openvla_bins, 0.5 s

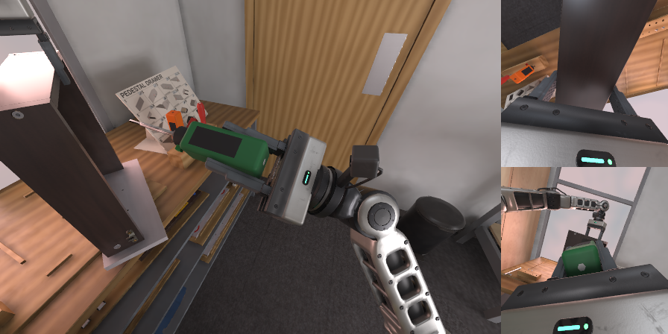R -34 -25 244, -91 -40 -10, 36 -89 26, 42. L -408 -159 356, -3 74 67, -82 36 -44, 87. Base. Camera 541, 0 -75 -66

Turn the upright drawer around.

128 128 128 128 128 128 74 128 128 127 131 55 62 154 128 128 128
